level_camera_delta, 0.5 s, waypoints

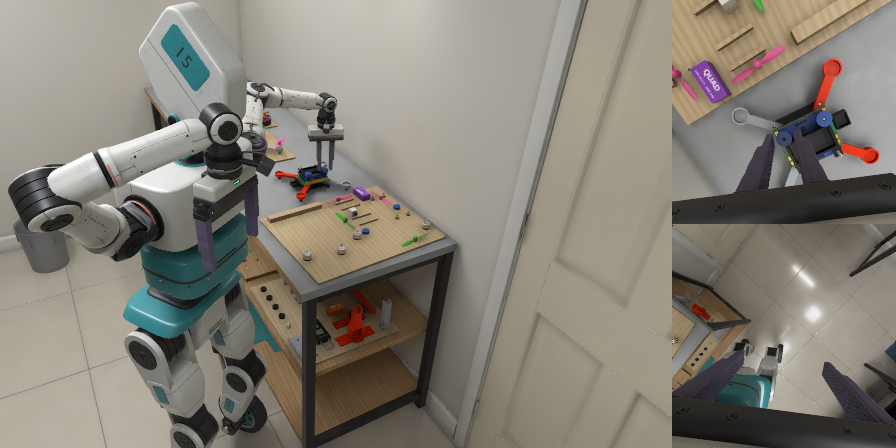R -187 617 864, 0 100 0, -46 0 -89, 128. L -13 933 1852, 0 100 0, -98 0 -18, 32. Base. Camera 1020, 2 54 84, 100 -3 0

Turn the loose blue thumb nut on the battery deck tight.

R501499500500500500500 L501500500500375500500 B500500500
